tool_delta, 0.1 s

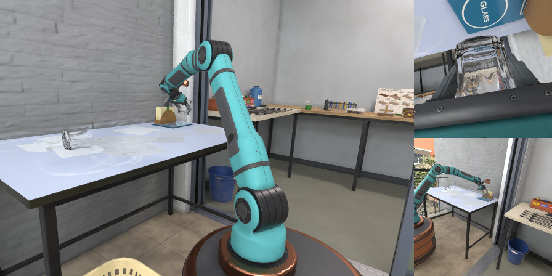R -144 152 1653, 39 67 63, -83 -4 56, 78. Base. Camera 1015, 1 20 98, 100 -4 0

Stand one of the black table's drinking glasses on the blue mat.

R508516537501487495490 B500500500
